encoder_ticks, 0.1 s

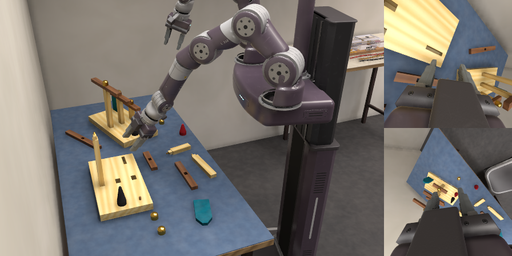R joints 35 14 -9 137 -1 19 76, 353 -397 364, 27 -20 -94, -89 31 -33, 48. L joints -31 42 68 39 61 -10 1, 543 -60 90, 58 -16 -80, 41 -79 45, 56. Torso joints 811. Base. Camera 436 1234 845, -9 -87 -48, -99 10 -1
2449,2205,1942,3603,2039,2262,2909,48,1696,2527,2824,2490,2742,1929,2058,56,811,0,0,2048

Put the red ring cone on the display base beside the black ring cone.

2449,2206,1942,3603,2041,2262,2908,48,1662,2566,2697,2588,2832,2027,2098,56,811,0,0,2048
